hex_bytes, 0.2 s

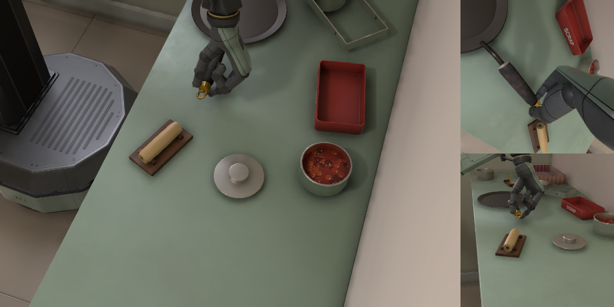R -49 1071 837, -59 76 -27, 80 55 -23, 7, tips 20 37 149, 21 75 150, 8 53 81, -13 49 72. Camera 1122, 0 85 53, 100 0 0

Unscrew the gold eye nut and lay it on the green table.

8037F48025BE803907FFF8008008008008008008018017ED8008067ED
